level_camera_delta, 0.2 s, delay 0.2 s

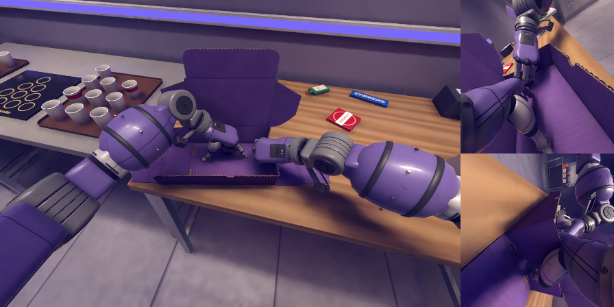R 102 449 396, 1 69 73, -100 0 1, 0, tips 16 37 122, 20 49 124, 5 47 124, -12 45 120. L -14 465 387, 1 100 5, -99 2 -12, 79, tips 14 18 119, 15 -108 123, 6 -44 74, -10 -40 66. Base. Head 0 49. Camera 475, 0 76 65, 100 0 0

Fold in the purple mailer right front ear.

R504518505497499500500t504527487i499484492m500491496r500498499 L500512498498501502497t503498501i504497499m500500500r500500499 B500500500 E500500
